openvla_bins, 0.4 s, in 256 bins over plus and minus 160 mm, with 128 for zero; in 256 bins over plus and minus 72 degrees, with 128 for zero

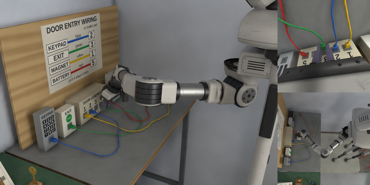R -172 72 1410, -42 72 55, -47 35 -81, 15. Base. Camera 692, 0 -92 -40

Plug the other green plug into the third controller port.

126 133 129 128 127 128 0 128 128 128
